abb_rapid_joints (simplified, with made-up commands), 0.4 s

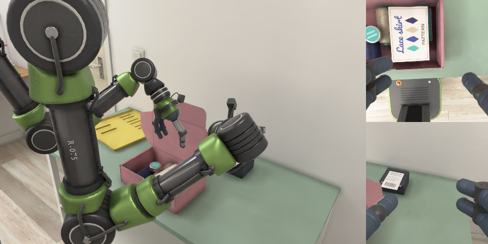R joints 43 -7 133 70 -107 37, 487 -336 1178, 92 8 -39, 18 -96 22, 64, tips 0 -41 145, 12 40 147, -12 40 147. L joints -33 13 111 31 -94 123, 476 -90 1077, 20 -4 -98, -12 -99 2, 77, tips 0 48 146, 12 -45 147, -12 -47 147. Torso joints 745. Base. Camera -152 -630 1553, 70 55 -45, 63 -78 2
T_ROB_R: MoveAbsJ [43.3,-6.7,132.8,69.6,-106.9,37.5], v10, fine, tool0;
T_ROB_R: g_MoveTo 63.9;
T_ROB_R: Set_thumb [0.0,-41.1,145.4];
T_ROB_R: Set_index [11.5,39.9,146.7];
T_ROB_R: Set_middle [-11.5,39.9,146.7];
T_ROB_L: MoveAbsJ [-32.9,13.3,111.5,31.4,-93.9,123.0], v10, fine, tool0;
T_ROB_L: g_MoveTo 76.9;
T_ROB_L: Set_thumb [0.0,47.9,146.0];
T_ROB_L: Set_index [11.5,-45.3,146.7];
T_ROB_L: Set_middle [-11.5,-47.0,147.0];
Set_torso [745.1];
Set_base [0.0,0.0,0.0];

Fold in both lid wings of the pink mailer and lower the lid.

T_ROB_R: MoveAbsJ [27.4,0.4,122.3,63.6,-107.2,45.5], v300, fine, tool0;
T_ROB_R: Set_thumb [0.0,-40.7,145.6];
T_ROB_R: Set_index [11.5,40.4,146.7];
T_ROB_R: Set_middle [-11.5,40.4,146.7];
T_ROB_L: MoveAbsJ [-15.4,8.7,115.8,40.8,-99.0,98.5], v300, fine, tool0;
T_ROB_L: g_MoveTo 66.9;
T_ROB_L: Set_thumb [0.0,40.3,145.9];
T_ROB_L: Set_index [11.5,-38.9,146.7];
T_ROB_L: Set_middle [-11.5,-40.5,147.0];
Set_base [-0.1,-0.1,0.0];
